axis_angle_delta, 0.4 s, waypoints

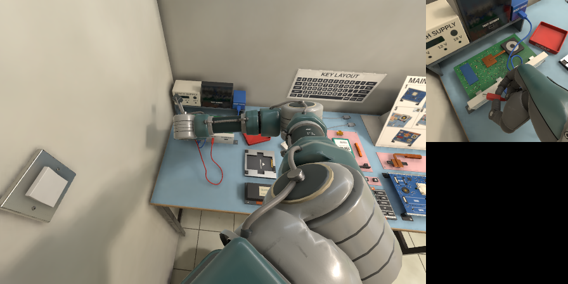R 535 -307 90, 56 16 -81, -17 -94 -30, 1, tips 17 34 106, 18 56 108, 7 44 67, -10 41 59, -22 41 54. Base. Head -42 55. Camera 106 -53 719, 42 -38 -82, -67 -74 0

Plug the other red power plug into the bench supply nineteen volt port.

position: 5.0 -5.4 0.3; rotation: 0.22 -0.08 -0.97 28.8; gripper: 0.0; thumb: 0.0 0.2 -0.1; index: 0.1 -0.5 -0.2; middle: 0.0 0.0 0.0; ring: 0.0 0.0 0.0; little: 0.1 0.0 -0.1
base: 0.0 0.0 0.0
